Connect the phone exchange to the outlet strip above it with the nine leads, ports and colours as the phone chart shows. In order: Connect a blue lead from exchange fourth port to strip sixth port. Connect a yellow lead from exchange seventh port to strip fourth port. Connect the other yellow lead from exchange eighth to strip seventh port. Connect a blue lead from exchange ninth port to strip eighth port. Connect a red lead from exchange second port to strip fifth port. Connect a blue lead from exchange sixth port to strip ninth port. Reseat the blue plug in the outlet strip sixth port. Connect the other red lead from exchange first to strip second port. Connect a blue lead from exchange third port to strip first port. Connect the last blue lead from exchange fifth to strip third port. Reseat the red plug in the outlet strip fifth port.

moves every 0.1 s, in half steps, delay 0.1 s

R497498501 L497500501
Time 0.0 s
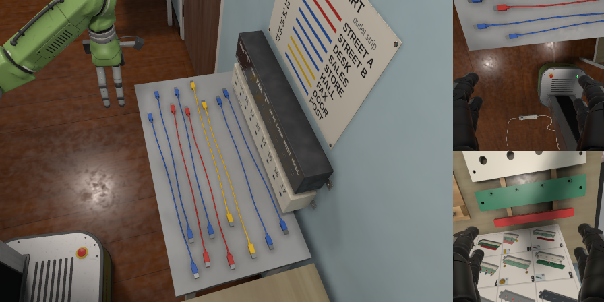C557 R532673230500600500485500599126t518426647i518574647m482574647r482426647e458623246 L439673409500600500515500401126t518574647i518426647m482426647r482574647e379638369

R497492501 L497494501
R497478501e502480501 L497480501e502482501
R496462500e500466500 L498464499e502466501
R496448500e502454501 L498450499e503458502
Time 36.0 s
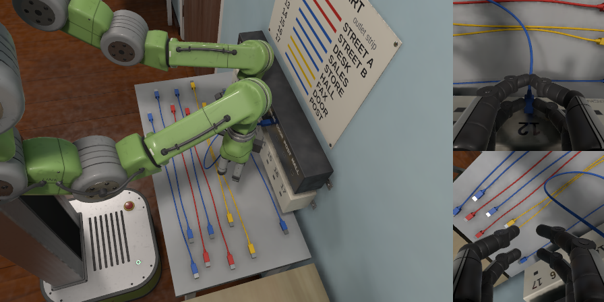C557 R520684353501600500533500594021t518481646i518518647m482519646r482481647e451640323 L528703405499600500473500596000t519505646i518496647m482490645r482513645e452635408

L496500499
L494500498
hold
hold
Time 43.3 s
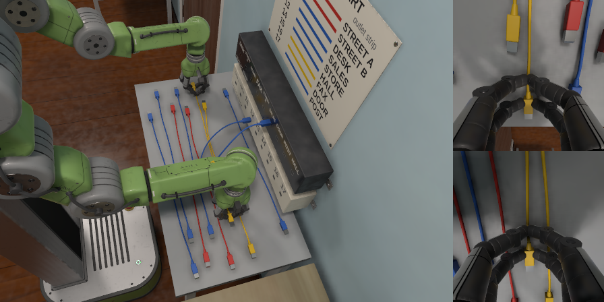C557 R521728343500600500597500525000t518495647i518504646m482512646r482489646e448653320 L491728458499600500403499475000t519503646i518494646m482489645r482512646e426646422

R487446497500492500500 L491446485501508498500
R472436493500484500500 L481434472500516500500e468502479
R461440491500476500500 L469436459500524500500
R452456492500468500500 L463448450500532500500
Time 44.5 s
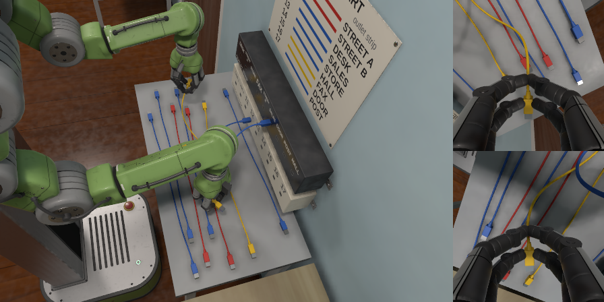C557 R507710344500600500565500576000t518495647i518504646m482512646r482489646e435651316 L486702436500600501406500535000t519503646i518494646m482489645r482512646e412644412

R507486503500464503500 L536464459499534502500
R510484503499462502500 L538462459500536500500
R512482504500462500500 L540460457498536499500
R512484504501464498500 L541460456498536499500
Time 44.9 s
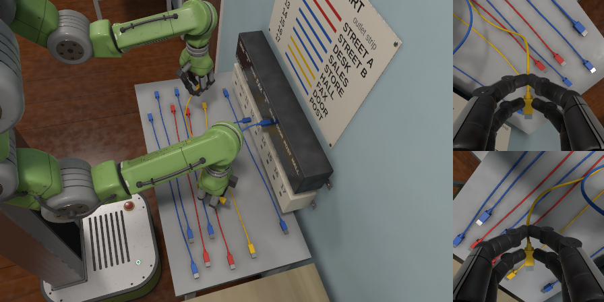C557 R509706344499600500542500591000t518495647i518504646m482512646r482489646e437650317 L494694428500600501418499558000t519503646i518494646m482489645r482512646e418642413

R513484506500464500500 L541460453500536500500
R512482507500464500500 L540458450500538500500
R514482509500466500500 L540458450499538502500
R512486507500468500500 L539460452499536502500
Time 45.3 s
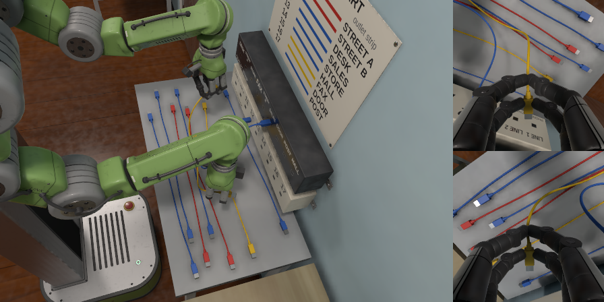C557 R512703346500600500517500599000t518495647i518504646m482512646r482489646e440648318 L503686418500600501437499578000t519503646i518494646m482489645r482512646e427638412

R515486507500468500500 L539460452498536499500
R515486507500468500500 L539460452498536499500
R517486508500468500500 L544460456498536499500
R517490508500468500500 L549464465500532500500
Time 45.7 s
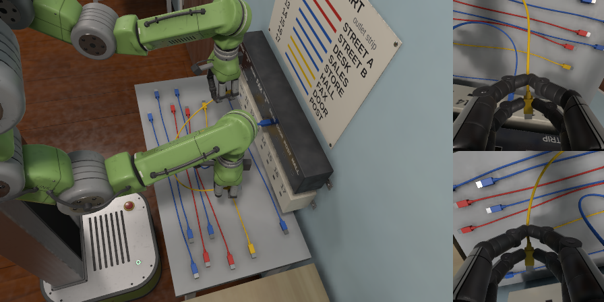C557 R516700348499600500490500599000t518495647i518504646m482512646r482489646e445646320 L514676406500600501463500593000t519503646i518494646m482489645r482512646e438632408

R514494509500474500500 L546476478500522500500
R511494509501484498500 L536486491498512499500
R506496505501492498500 L518492497
hold
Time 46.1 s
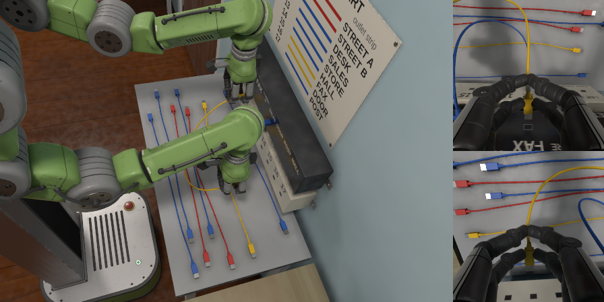C557 R519699349500600500477500597000t518495647i518504646m482512646r482489646e447646321 L522673403500600500473500596000t519503646i518494646m482489645r482512646e446628407

hold
hold
hold
hold
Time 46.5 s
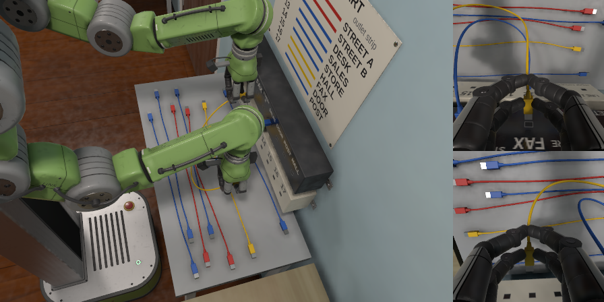C557 R519699349500600500476500597000t518495647i518504646m482512646r482489646e447646321 L521673403500600500473500596000t519503646i518494646m482489645r482512646e446628407

L499500502
L499502502
hold
hold
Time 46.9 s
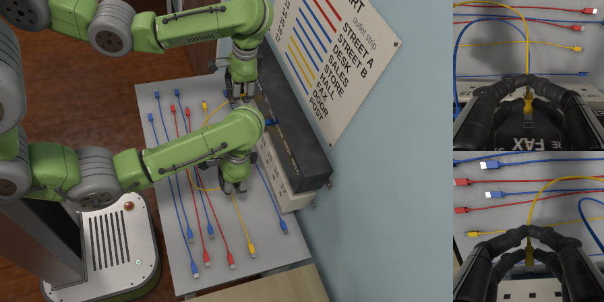C557 R519699349500600500476500597000t518495647i518504646m482512646r482489646e447646321 L522673404500600500473500596000t519503646i518494646m482489645r482512646e446628407

hold
hold
hold
hold
